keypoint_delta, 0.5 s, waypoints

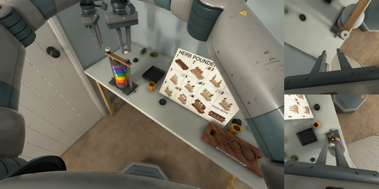R -84 326 543, 0 100 0, -91 0 -41, 26. L -261 367 673, 0 100 0, 2 0 -100, 41. Base. Head 8 52. Camera 625, 0 79 61, 100 0 0

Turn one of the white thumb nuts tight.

R508520482496500498504500502 L500500501499500498500501498 B501500500 E499498
